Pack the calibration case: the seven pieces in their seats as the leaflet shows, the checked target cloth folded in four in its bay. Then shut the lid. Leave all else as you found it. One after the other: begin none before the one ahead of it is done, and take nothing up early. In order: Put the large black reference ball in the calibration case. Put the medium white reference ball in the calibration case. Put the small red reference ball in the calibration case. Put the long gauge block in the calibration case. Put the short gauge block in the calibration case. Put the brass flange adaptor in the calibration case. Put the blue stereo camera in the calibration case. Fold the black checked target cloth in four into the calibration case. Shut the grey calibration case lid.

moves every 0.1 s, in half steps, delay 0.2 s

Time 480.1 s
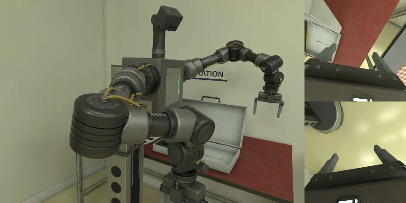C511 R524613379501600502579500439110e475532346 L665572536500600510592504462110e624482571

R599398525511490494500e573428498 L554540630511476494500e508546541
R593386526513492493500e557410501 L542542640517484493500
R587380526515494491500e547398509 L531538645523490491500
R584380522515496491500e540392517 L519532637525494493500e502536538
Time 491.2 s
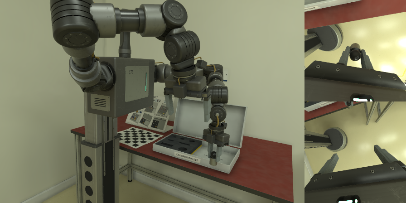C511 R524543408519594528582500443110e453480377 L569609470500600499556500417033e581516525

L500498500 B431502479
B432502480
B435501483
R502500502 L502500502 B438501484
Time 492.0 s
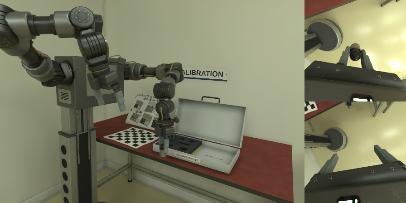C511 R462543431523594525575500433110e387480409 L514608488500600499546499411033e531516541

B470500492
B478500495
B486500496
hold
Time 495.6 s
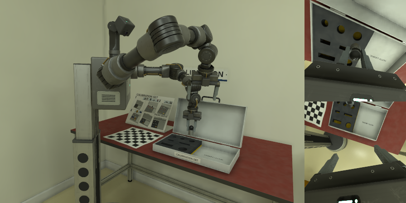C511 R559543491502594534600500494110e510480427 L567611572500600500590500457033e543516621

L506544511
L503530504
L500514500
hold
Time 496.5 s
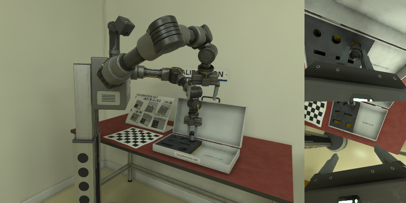C511 R559543492502594534600500494110e510480427 L570621577500600500589500455033e543524623

L500528500
L500530500
L500528500
L500524500498500500513
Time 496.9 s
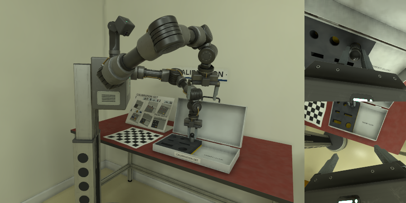C511 R559543491502594534600500494110e510480427 L570626577500600500589500454033e542527622

L498516500
hold
hold
hold
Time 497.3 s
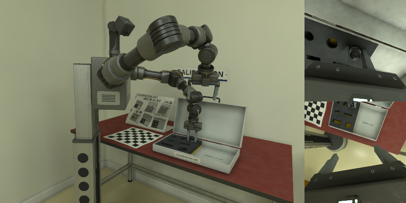C511 R559543491502594534600500494110e510480427 L570629577500600500589500454045e542529622

hold
L500488502500498500500
L500470502500496500500
L500438502500488498500
L499412504500480498508
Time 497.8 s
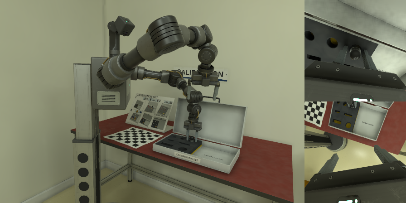C511 R559543491502594534600500494110e510480427 L570628577500600500589500455046e542529622

L501386506498464498500
L503376505498452498500e496412523
L505372505498440498500e491392514
L505376505497434496500e485394515
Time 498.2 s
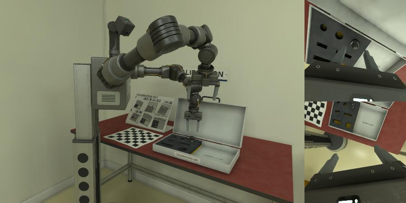C511 R559543491502594534600500494110e510480427 L570609578502600499596498473054e543519627

L505380507495430497500e481404516
L506384511494430499500e475404517
L509388516492430502500e473414520
L511394522492432502500e470422522
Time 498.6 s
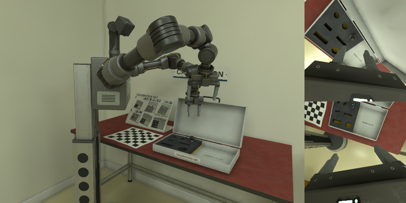C511 R559543491502594534600500494110e510480427 L572581579505600497597496525054e538493632

L513398534490432502500e467430531
L516402548489432504500e463434540
L520410571487432509500e462448554
L524420591486434511500e466466564
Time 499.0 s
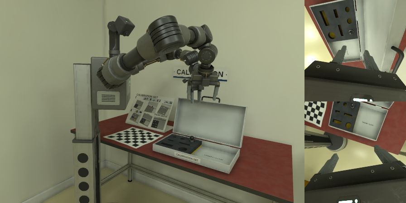C511 R559543491502594534600500494110e510480427 L574563584506600494578499562054e534481636

L526442611484434513500e465476570
L526464619485436515500e470490567
L521492626485436519500e480510565
L516518623488438523500
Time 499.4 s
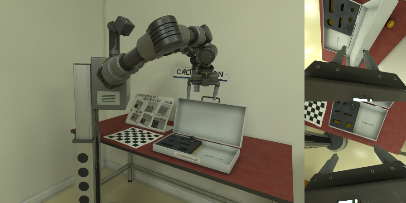C511 R559543491502594534600500494110e510480427 L579548603503599485541512590054e526473648

L509548608491438524500
L506572591494438524500
L499592566498436521500
L495604546500434520500
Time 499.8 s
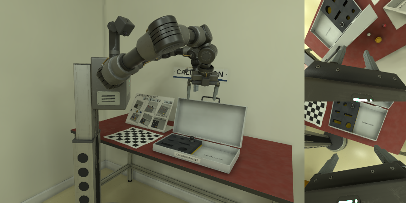C511 R559543492502594534600500494110e510480427 L582553627496597477496523597054e524478660

L491612526500434518500
L491618514500434518500
L489622506502434518500
L488628500502434520500
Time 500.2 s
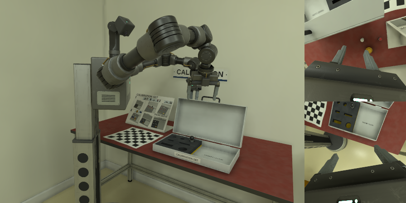C511 R559543492502594534600500494110e510480427 L581575635493596473450520584054e526494669

L487626498502434518500
L487624496502436518500
L487612498501442516500
L489600498503450514500
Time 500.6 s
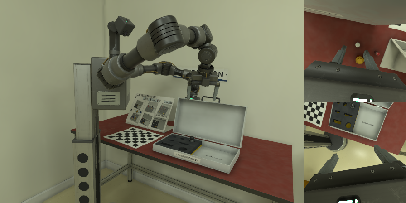C511 R559543492502594534600500494110e510480427 L578604635493595471413508548054e527517674

L494574499502462510500
L494548499501478506500
L498522500500490502500
hold
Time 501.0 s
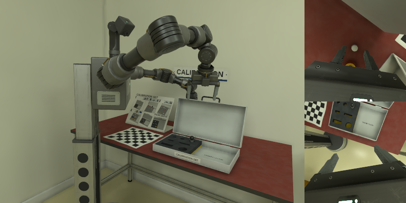C511 R559543492502594534600500494110e510480427 L576619635493595470403501523054e527527674

hold
hold
hold
L501512504
L501526506
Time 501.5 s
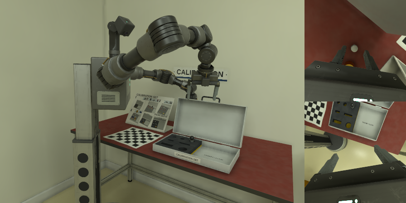C511 R559543492502594534600500494110e510480427 L576621635494595470402500521054e526529673

L501544506
L500554502
L500550498
L499536494
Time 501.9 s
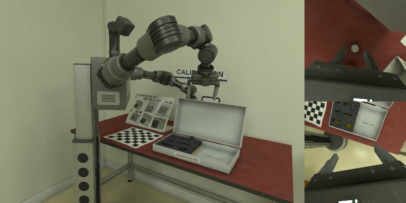C511 R559543492502594534600500494110e510480427 L576628636493595470402500521054e527534671

L499518494
hold
hold
L500498500500500500463
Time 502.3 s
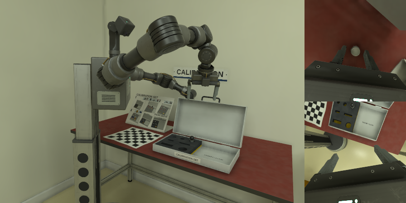C511 R559543491502594534600500494110e510480427 L576633635493595470402500521054e527537670

hold
hold
L500500500
hold
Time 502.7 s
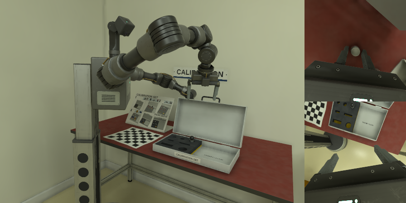C511 R559543492502594534600500494110e510480427 L576633635493595470402500521033e527537670

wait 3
L502486500
L504470501500502498500
L506440501500506498500
L506416501501514496500
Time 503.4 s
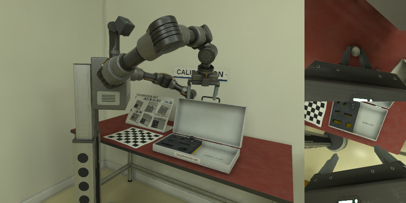C511 R559543492502594534600500494110e510480427 L576633635493595470402500521027e528537670

L510392500503524493500
L508380500502536491500e505412505
L506372499504546489500
L506368499506554487500
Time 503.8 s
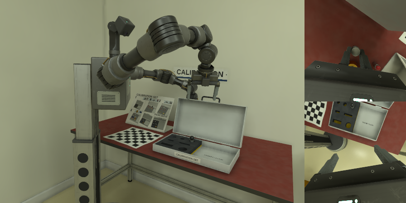C511 R559543492502594534600500494110e510480427 L578617636494596471405503530027e527527673

L504372499505560485500e498400488
L502374498505564485500e496390478
L500378498506566487500
L499382494506564489500
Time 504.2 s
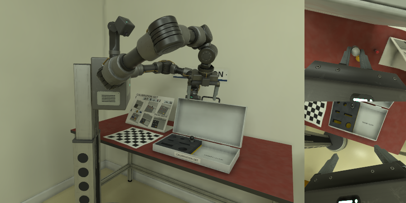C511 R559543492502594534600500494110e510480427 L579591635494597477422510562027e527507672

L498386490506566489500e490406459
L495392485506566491500e486402452
L489400478504566491500e482410453
L485406466502566491500
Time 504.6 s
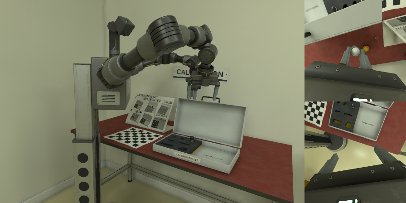C511 R559543492502594534600500494110e510480427 L579565634494599484465513593027e524482664

L478426451501562494500
L471446436499560494500
L461472418497558495500
L454498403499558494500
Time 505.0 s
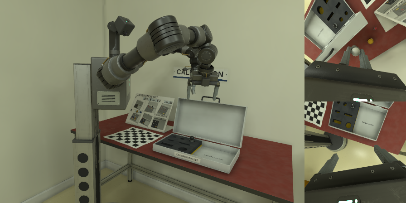C511 R559543491502594534600500494110e510480427 L576549628494599488504512599027e521471657

L452528391505560493500
L452554393509562492500
L462578410513562493500
L470592431515560495500
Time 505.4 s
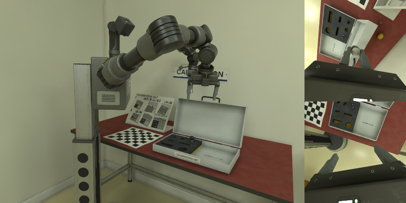C511 R559543492502594534600500494110e510480427 L568547609494599492545510589027e521467651

L479604455518560496500
L484606471518560496500
L486610482516562499500
L489612488518562500500
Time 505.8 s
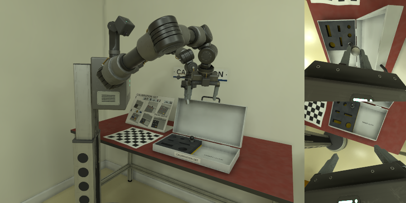C511 R559543491502594534600500494110e510480427 L561568593497600507581498558027e531474634

L490614492519560502500
L492614491519560504500e534586436
L492612491518554507500e529592443
L490608490516548507500e523594442
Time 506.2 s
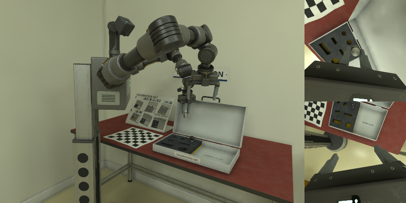C511 R559543492502594534600500494110e510480427 L559589591501598518597494523027e536484624

L487596488513540506500e515584454
L487580486509530502500e511580471
L489558486504518501500e506562480
L492538489
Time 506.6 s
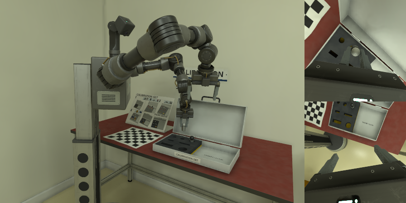C511 R559543492502594534600500494110e510480427 L557611589505596528599499488027e541502612

L495520495500502500500
hold
hold
hold
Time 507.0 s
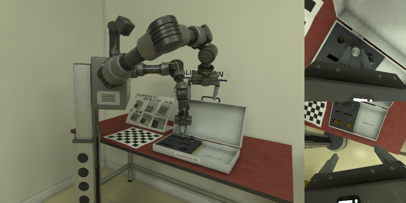C511 R559543492502594534600500494110e510480427 L555620587507595530598500480027e542512609

hold
L500508500
L500518500
L500528500
L502530500
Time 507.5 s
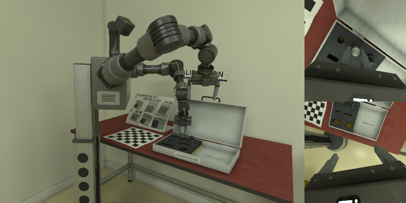C511 R559543491502594534600500494110e510480427 L555620587507595530598500480027e542512609

L500530500
L500526500500500500514e502528500
Le501520504
L498506502
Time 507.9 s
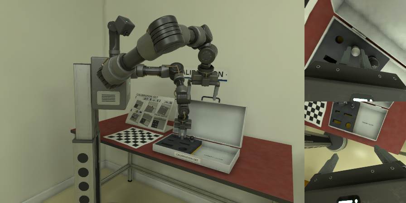C511 R559543491502594534600500494110e510480427 L555626587507595530598500480027e542517608

hold
hold
hold
L500486498
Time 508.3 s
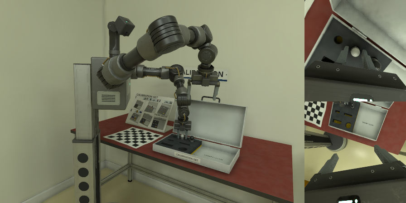C511 R559543492502594534600500494110e510480427 L555628587506595530598500480041e542520609

L500470498
L500444500500498500500
L498420502500496500500
L500400508498494502500
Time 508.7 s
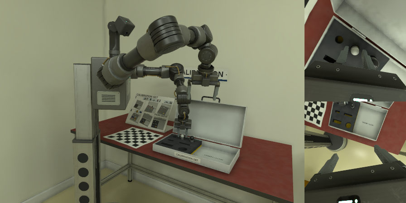C511 R559543491502594534600500494110e510480427 L555623586506595530598500480041e542515610

L499388515496490503508
L500382520495486503500
L501380526495482505500e477398549
L502376532493478505500e469392547
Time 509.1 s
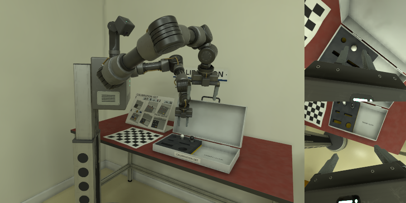C511 R559543491502594534600500494110e510480427 L555604588504596528599500485041e541503615

L503372538493476505500e462398554
L505370544493474507500e456406556
L506370550491472508500e447404549
L509374557491470508500
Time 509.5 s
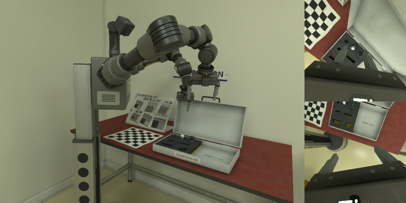C511 R559543491502594534600500494110e510480427 L556579595498597524600503500049e535483625

L513382565493468507500e447426543
L521402575493464505500e452442538
L526434580493466504500e465466540
L534480589492468502500
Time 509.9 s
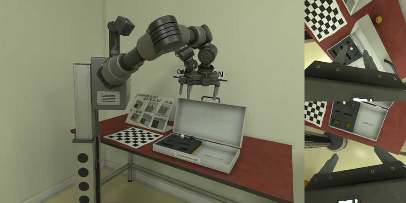C511 R559543492502594534600500494110e510480427 L559552609488598516597508524049e522462638

L539518594493470497500
L540542600495470497500
L536546601495470495500
L524542589493472497500
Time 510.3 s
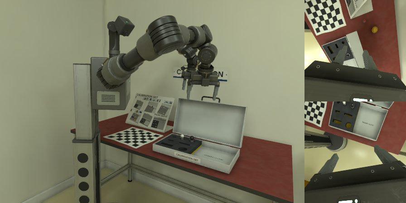C511 R559543491502594534600500494110e510480427 L565551625486599508590510542049e520463646

L512540571495472497500
L499564557500462502500
L490594551503450505500
L482620542506444509500
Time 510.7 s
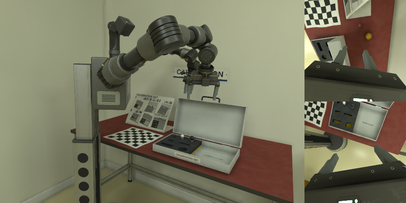C511 R559543492502594534600500494110e510480427 L570560642486599501580510559049e521471658

L481632536508440511500
L478634531511440512500
L474628525512442510500
L474622522512446510500
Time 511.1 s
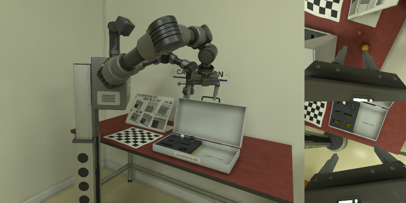C511 R559543492502594534600500494110e510480427 L566584650479598499549512586049e525488667

L474614522512448510500
L475602519512454510500e508590511
L477588519512462508500
L482564514509474504500
